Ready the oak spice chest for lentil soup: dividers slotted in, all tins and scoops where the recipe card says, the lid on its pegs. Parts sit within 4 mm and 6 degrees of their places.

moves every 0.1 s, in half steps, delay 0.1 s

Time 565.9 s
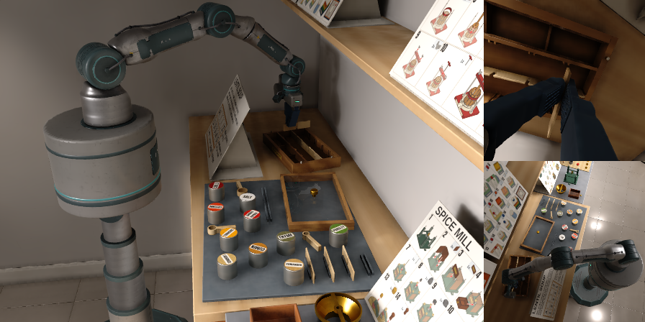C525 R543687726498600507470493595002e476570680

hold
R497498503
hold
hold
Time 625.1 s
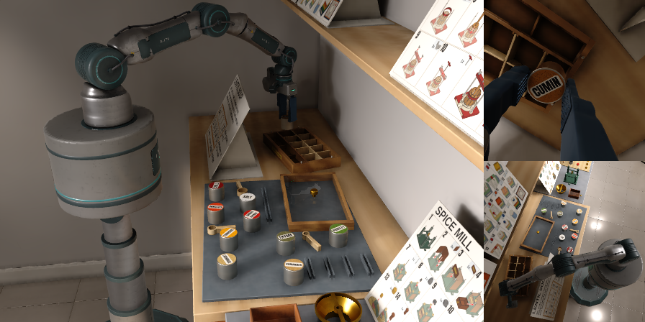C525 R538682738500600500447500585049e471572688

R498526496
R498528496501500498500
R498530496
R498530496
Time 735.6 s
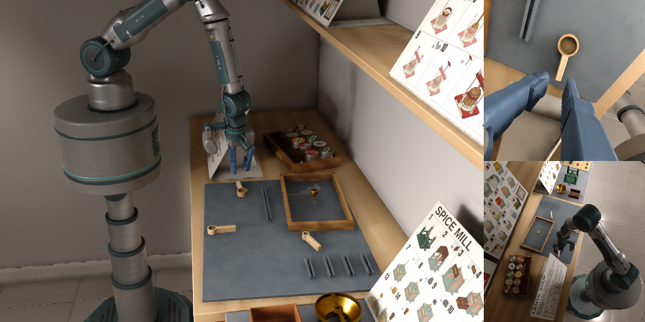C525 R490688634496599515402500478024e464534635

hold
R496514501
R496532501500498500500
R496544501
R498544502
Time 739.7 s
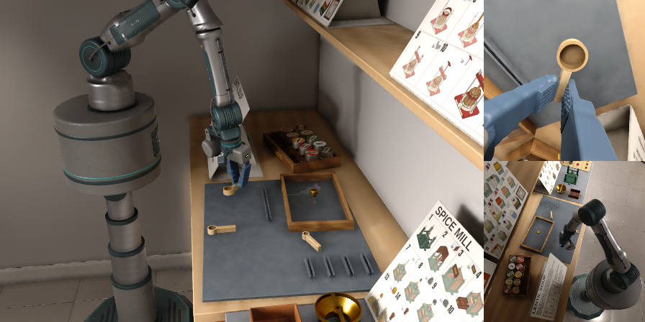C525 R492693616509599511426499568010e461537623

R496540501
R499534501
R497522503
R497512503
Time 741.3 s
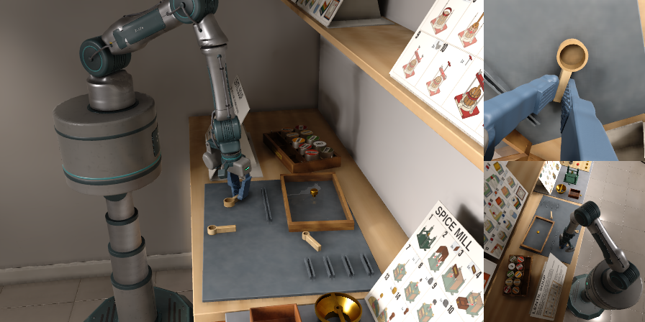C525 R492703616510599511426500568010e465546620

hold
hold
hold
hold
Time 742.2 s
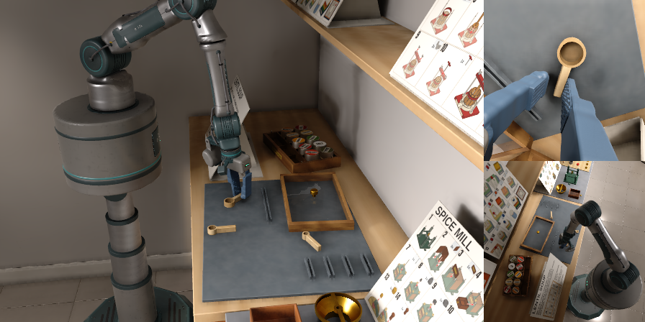C525 R492699616510599510426500568024e464543622

R494458505485500514500
R496458504485500514500
R494466503482500516500
R493480498476500522500
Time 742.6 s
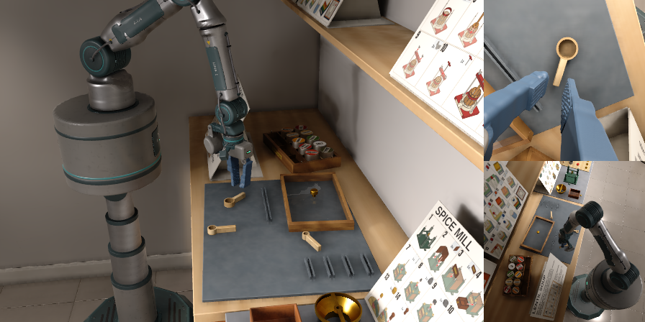C525 R491690617502600502426500568024e462535629

R496492498472498526500
R497496500473498524500
R497498500476500522500
R497498500482500513500
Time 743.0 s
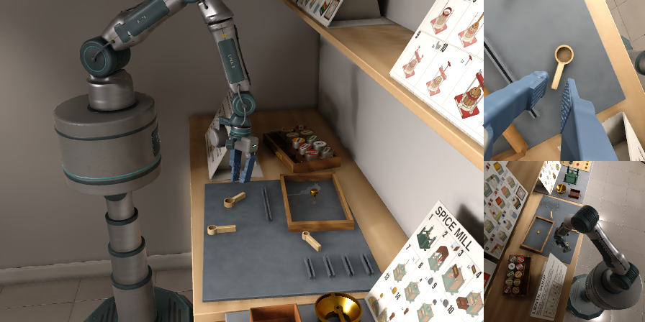C525 R491688617486598486426499567024e466536638

R497498500
hold
hold
R497500503
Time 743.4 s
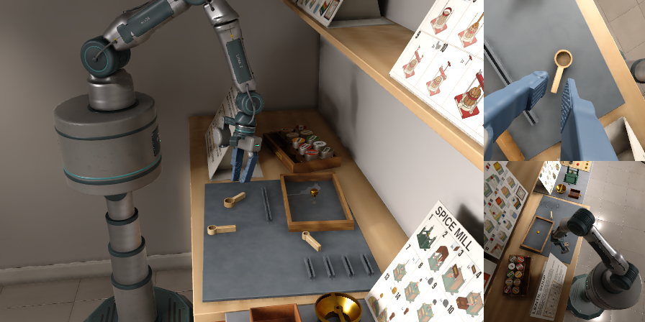C525 R491688617481596478426500567024e469537641

R498514504
R500532503500502500500
R499544501
R499546501
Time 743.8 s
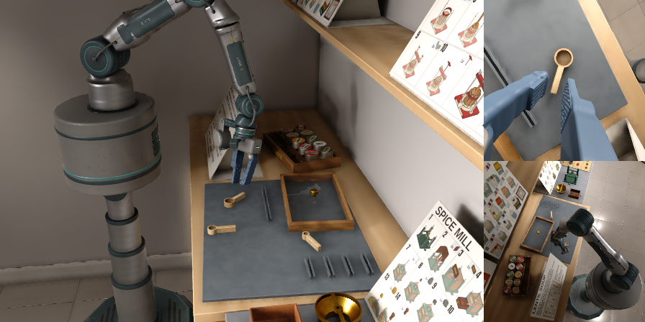C525 R491691617481596479426500567024e470540641

R499542501
R500536500
R501526499
R501516499
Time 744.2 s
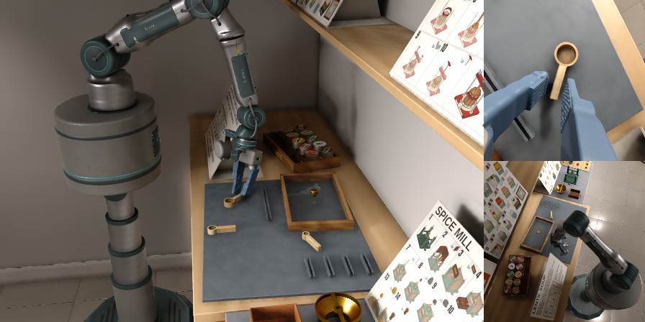C525 R491700617480596479426500568024e474548639

hold
hold
hold
R497498500500500500476
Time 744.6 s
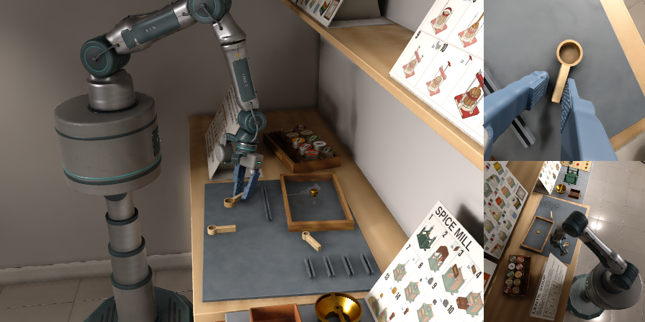C525 R492702616480596479426500568024e475550639

hold
hold
hold
hold
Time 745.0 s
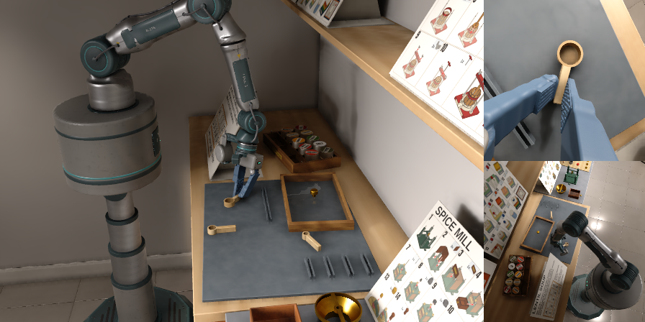C525 R491703616480596479426500568011e475550639

hold
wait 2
R500470503
R504438502
R525408504
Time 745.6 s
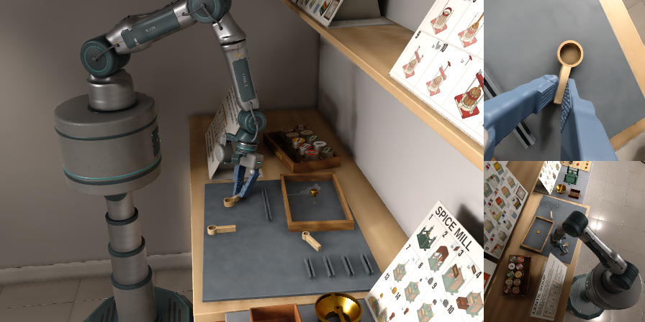C525 R492701616480596479426500568010e475549639

R551402505501500499500
R590422506
R617454506504502499500
R634482507
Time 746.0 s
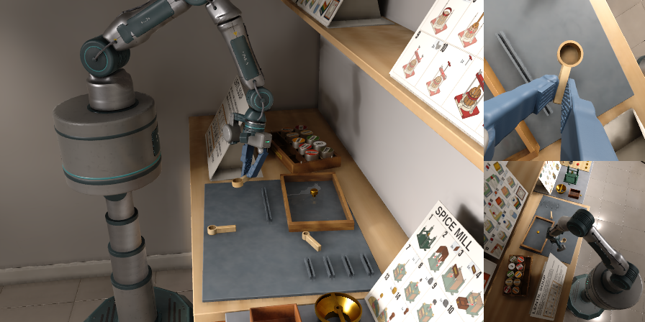C525 R502683617481596479426500568010e469538642

R637494509503502497500
R632498524503510494500
R623498543504522493500
R597498578506540492500
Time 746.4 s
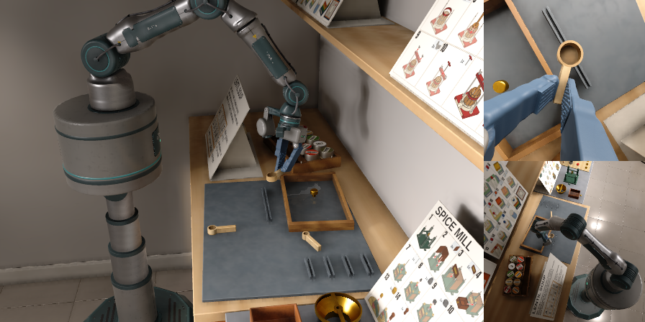C525 R529681619481597483429498570010e477550645

R565500609507558490500
R528500629504572488500
R499500635504576490500
R481500636504578491500
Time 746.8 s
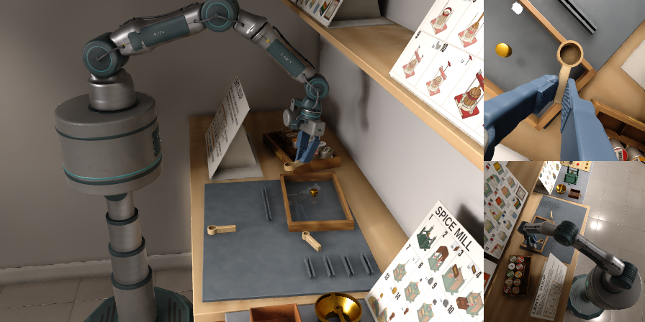C525 R545682638482598493459499591010e481559653

R474500636503578490500
R473502636502580490500
R474502636500580490500
R475502634499578490500
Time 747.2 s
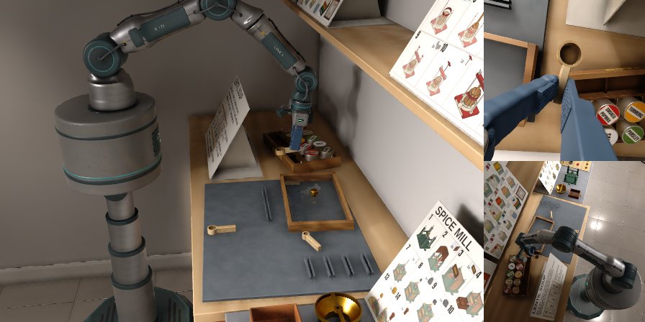C525 R541682666488599503513499599010e480552665

R476500633497578490500
R476500632497578493500
R475500629498576492500
R476500625497574493500
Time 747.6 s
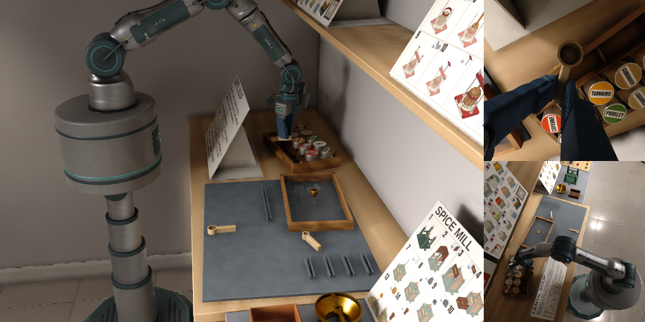C525 R537683693497600505563498578010e476547680

R477498618496572493500
R482498593495558496500
R487500566496540498500
R493498532498522499500
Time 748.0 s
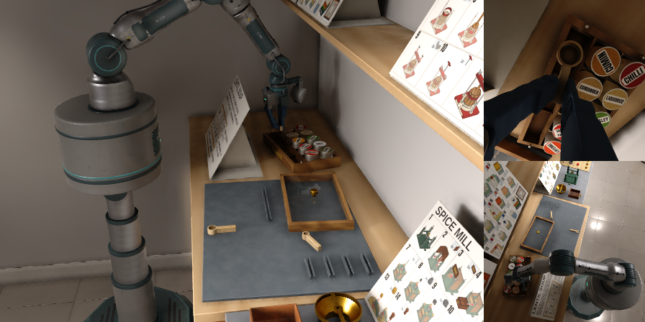C525 R533683717503600502592496539010e472546695

hold
hold
hold
hold
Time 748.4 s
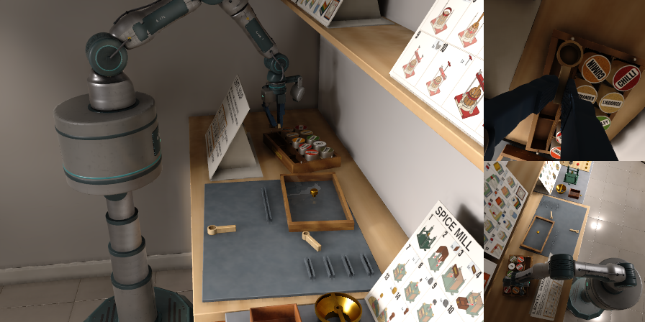C525 R532683721503600501595496530010e471546698

hold
R499498496
R500498494
hold
hold
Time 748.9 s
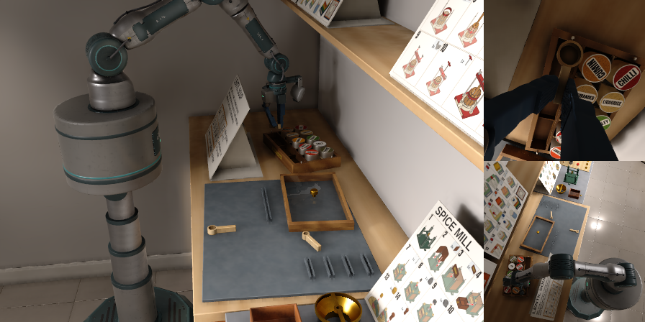C525 R532683721503600501595496530010e471546698

hold
R497502495501502498500
R499510491501502496500
R499514491501502496500
R499516496
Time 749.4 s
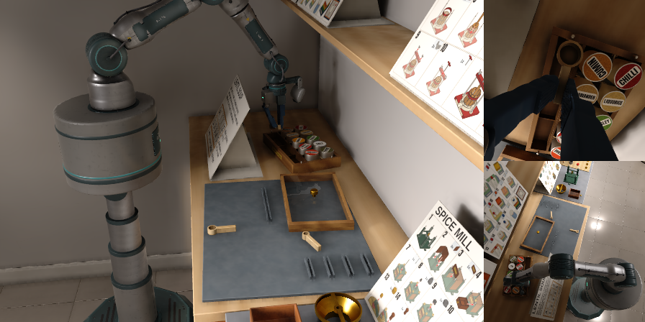C525 R532684720505600501595495529010e471547698

R499522498
R496530499
R498532499
R498532499
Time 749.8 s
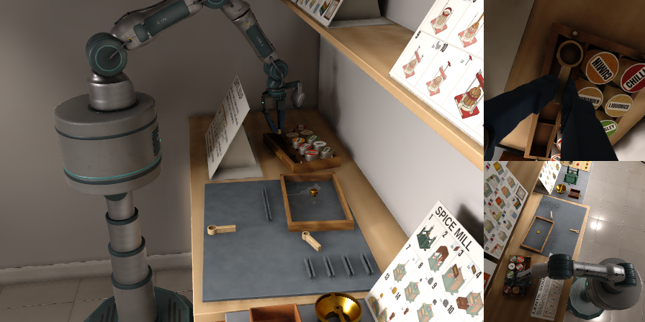C525 R532690720505600501596495529010e473550698

R499528498
R497524497
R496516499
R497508503
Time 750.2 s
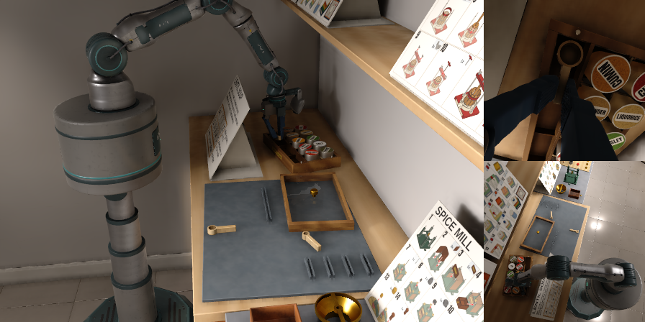C525 R532696720505600501596495529010e475555699

hold
hold
R499498498
hold
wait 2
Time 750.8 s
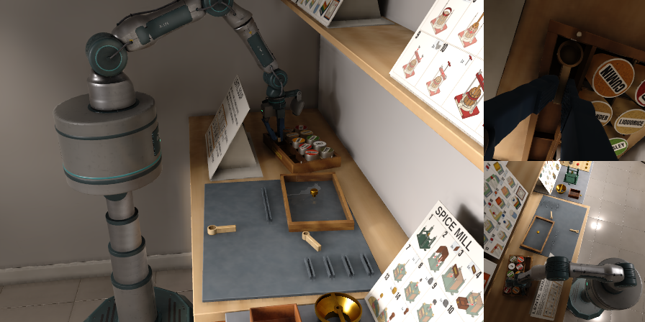C525 R532698720505600501595494529010e475556699

R499496498500500500510
R499496498500500500505
hold
R499498498500500500494
R498498499500500500495
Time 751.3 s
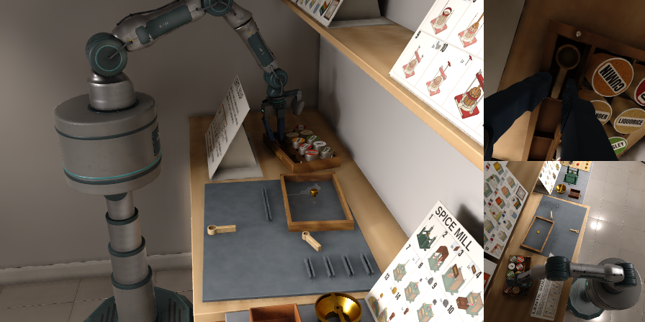C525 R532697720505600501596495529020e475556699

hold
R498498499501500498491
hold
R499498498
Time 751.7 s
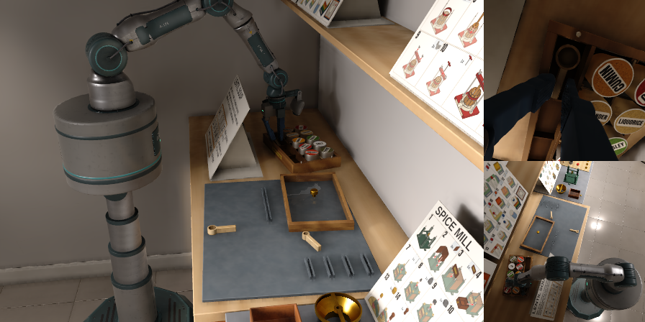C525 R532697720505600501596495529015e475556699

R499498498500500500503
hold
hold
hold
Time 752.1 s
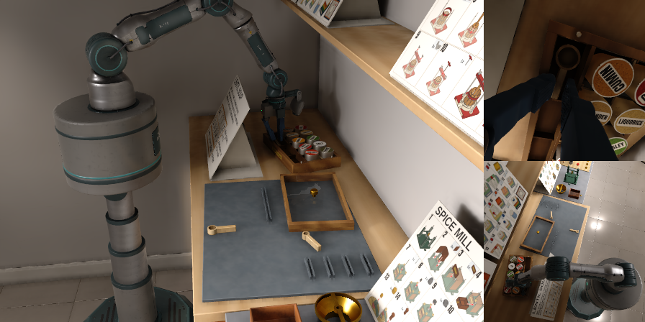C525 R532697720506600501595494529015e475556699

hold
R498468491502498501500
R498442479502496501509
R502436440504486501500
R502454400505476504500
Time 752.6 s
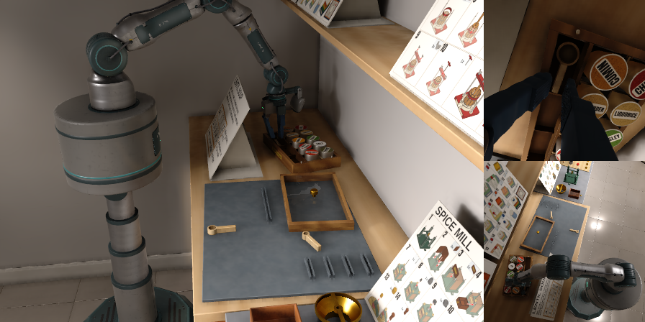C525 R533692719505600502595494530025e474551697

R506476369507470505500
R507490360507468505500
R507498359506466505500
R505496361506466506500
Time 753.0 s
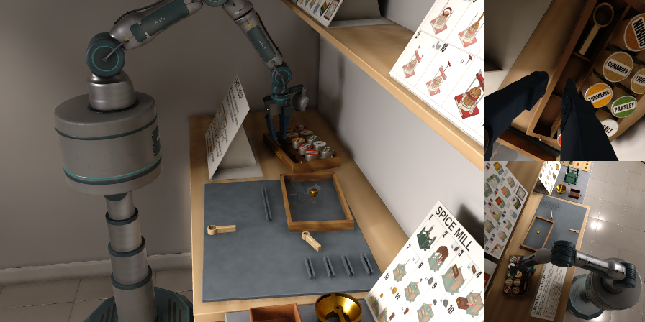C525 R534686695502600507588495548024e475546681

R505498361506466506500
R505498359504466505500
R501498359503466505500
R493498360502466507500
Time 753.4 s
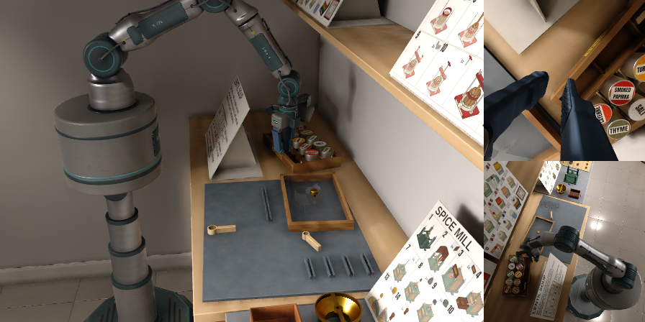C525 R535686667496599511574495567024e478548662

R478498362503464509500
R465500364502464509500
R449500368502464506500
R435498375502464506500
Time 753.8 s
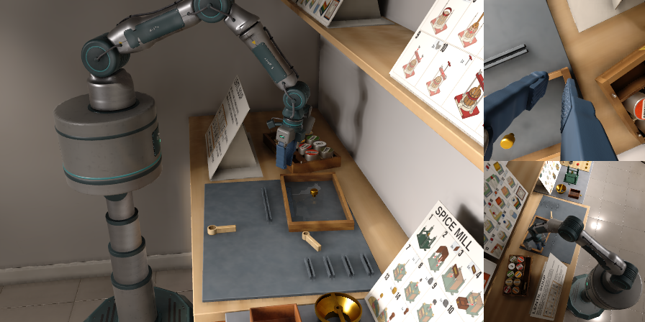C525 R532687638488599512555497583024e477552644

R421498381499466507500
R414498386500466509500
R409498390499466509500
R408498392499466509500
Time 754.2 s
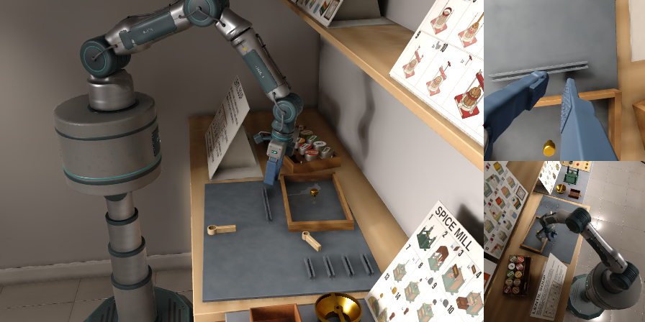C525 R518687613481598510533497594024e472551630

R407500391498466509500
R407500391498466509500
R410498390497466509500
R416498397497468508500
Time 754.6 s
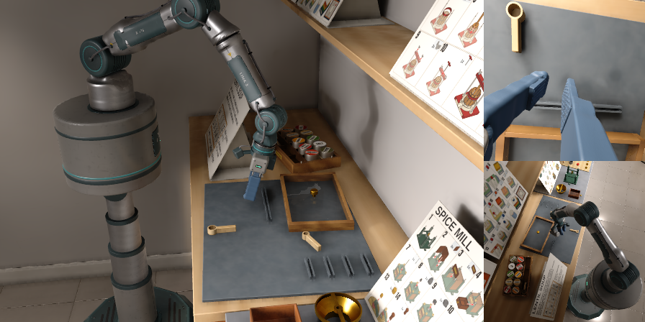C525 R499687590474596505510498599024e465550617

R431498418496474506500
R451498445496482504500
R476496472
R491498493498496502500
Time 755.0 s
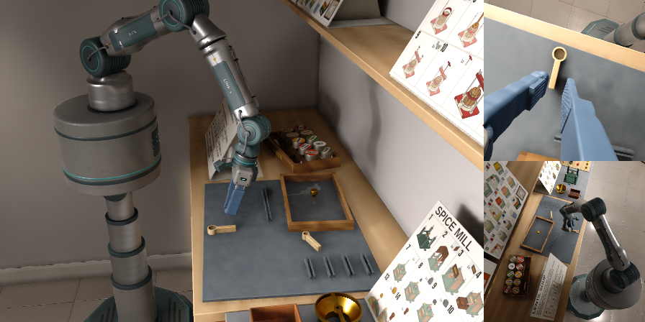C525 R485687572470595499492499600024e459549609

R498498502
hold
hold
hold
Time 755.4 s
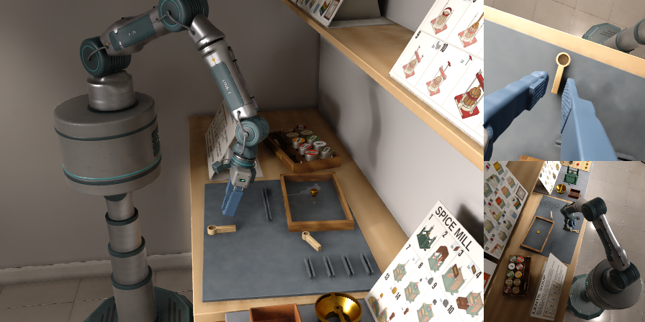C525 R484688571469595497490500599024e459550608

hold
R500496504
hold
R498496504
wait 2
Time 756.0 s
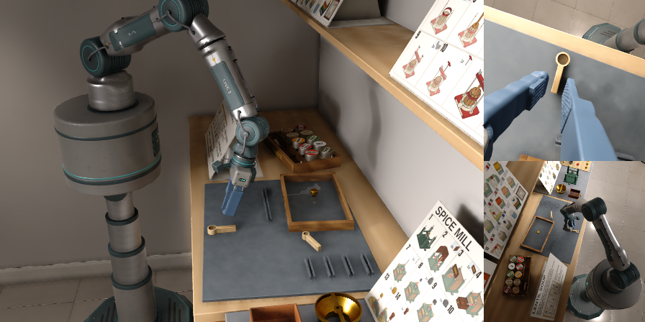C525 R484687571469595497490500599024e459549608

R498516502
R498532502500498500500
R496544502
R498544502498498500500
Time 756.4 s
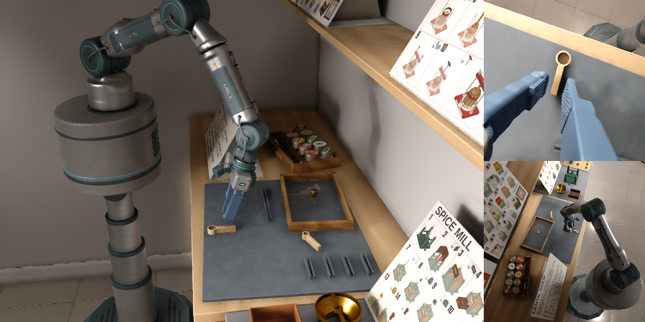C525 R484692571469595497489499599024e460552608

R498544502
R500536498
R498526498
R496516498
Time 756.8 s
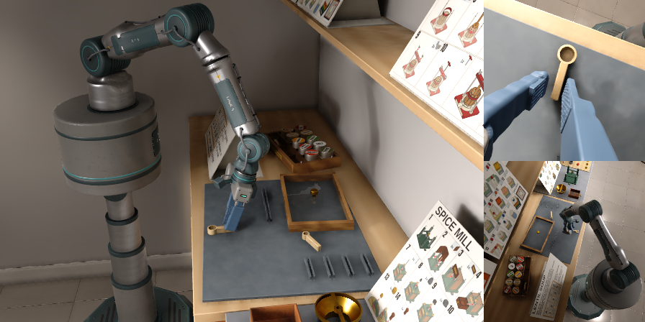C525 R484701571469595496489500599024e462559606

hold
hold
hold
R498498502500500500476
hold
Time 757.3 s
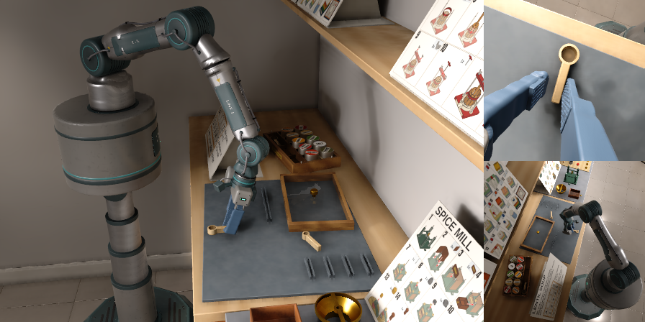C525 R484702570469595496489500599024e462561605

hold
hold
hold
hold
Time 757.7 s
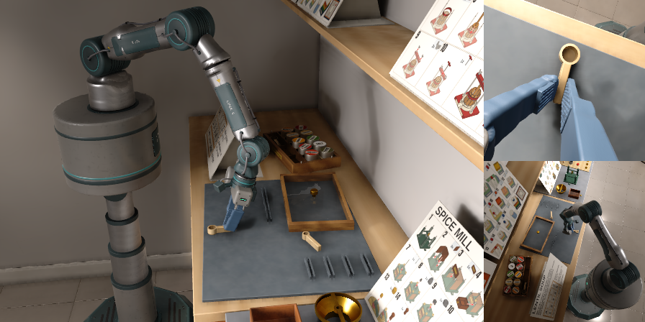C525 R484702570469595496489500599010e463561605

hold
hold
R500468502
R501436506500502498500
R515406526500512496500
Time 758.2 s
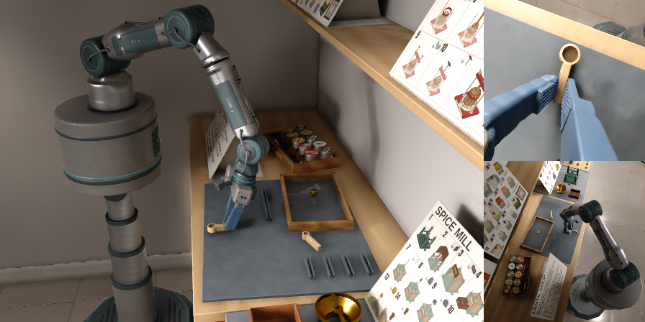C525 R485699570469595496489500599010e462560606

R528400553500524496500
R551424584500538496500
R567458608502550494500
R575486621502556492500
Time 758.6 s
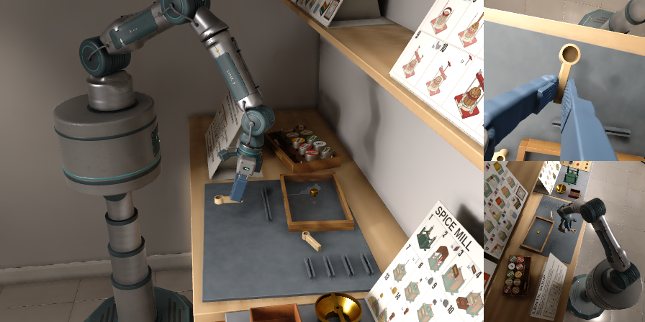C525 R492683583472596502508501600010e460546613

R579494622501558490500
R577500624500558490500
R576500622499558490500
R578500620498558490500
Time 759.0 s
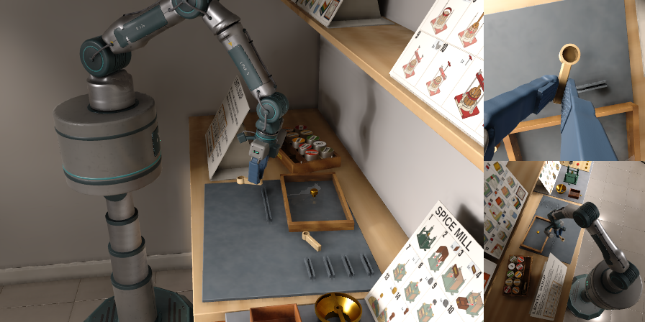C525 R508682607481598510547500588010e466544625

R577500622497558490500
R576500623496556491500
R572500624495554491500
R566500627494548492500
